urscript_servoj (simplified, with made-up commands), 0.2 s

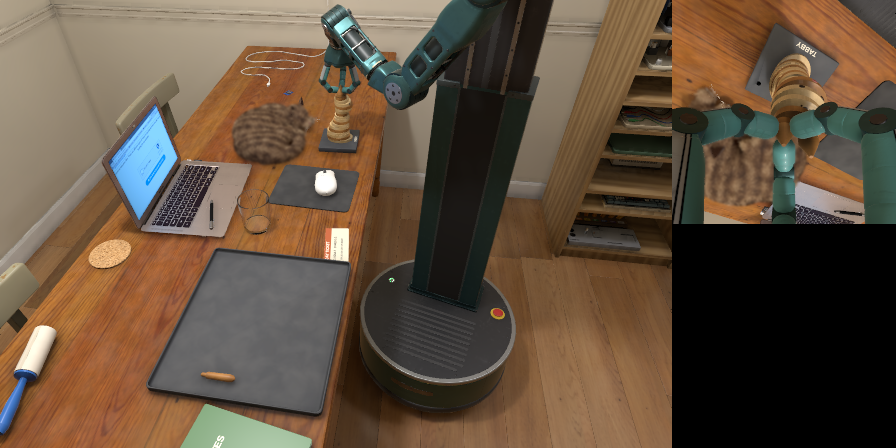R joints 112 27 92 -30 -91 -137, -153 -423 174, -1 -1 -100, 96 28 -1, 12, tips 0 -14 136, 13 7 136, -12 7 136. Torso joints 707. Base. Camera 1059 133 827, -67 -32 -67, -42 91 -2
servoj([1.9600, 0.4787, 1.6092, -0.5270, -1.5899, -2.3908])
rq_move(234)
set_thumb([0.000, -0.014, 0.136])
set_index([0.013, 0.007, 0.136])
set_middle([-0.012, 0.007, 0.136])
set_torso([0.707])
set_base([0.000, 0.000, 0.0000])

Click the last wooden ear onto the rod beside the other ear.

servoj([1.9582, 0.4800, 1.6076, -0.5288, -1.5900, -2.3891])
rq_move(255)
set_thumb([0.000, -0.010, 0.133])
set_index([0.006, 0.001, 0.130])
set_middle([-0.006, 0.003, 0.132])
set_base([0.000, 0.000, 0.0004])
